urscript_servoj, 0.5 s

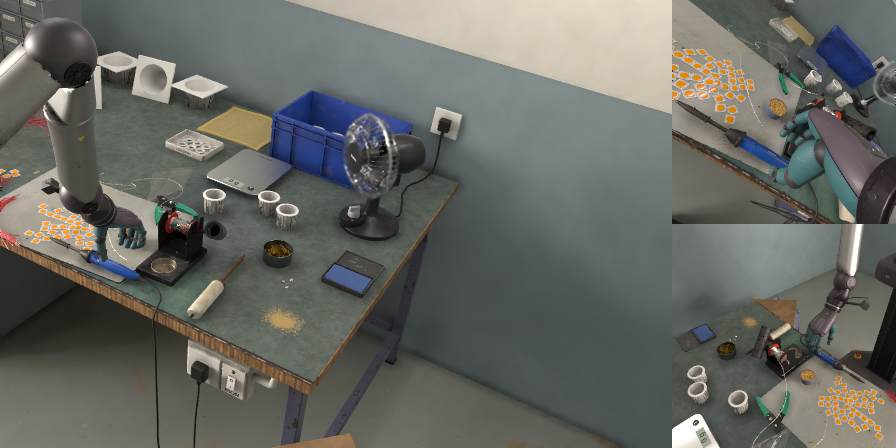R joints 34 49 25 121 5 -21 -30, 496 -33 70, -1 4 -100, 100 6 0, 49, tips 15 15 124, 21 79 125, 4 79 125, -12 79 122, -27 81 109. Torso joints 717. Camera -415 -870 986, 78 29 -55, 43 -89 15
servoj([0.5905, 0.8591, 0.4406, 2.1185, 0.0912, -0.3741, -0.5275])
rq_move(125)
set_thumb([0.015, 0.015, 0.124])
set_index([0.021, 0.079, 0.125])
set_middle([0.004, 0.079, 0.125])
set_ring([-0.012, 0.079, 0.122])
set_little([-0.027, 0.081, 0.109])
set_torso([0.717])

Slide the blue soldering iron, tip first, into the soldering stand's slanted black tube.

servoj([0.5882, 0.8888, 0.4349, 2.1127, 0.0816, -0.3970, -0.5295])
rq_move(126)
set_thumb([0.015, 0.016, 0.124])
set_index([0.021, 0.078, 0.125])
set_little([-0.027, 0.080, 0.109])
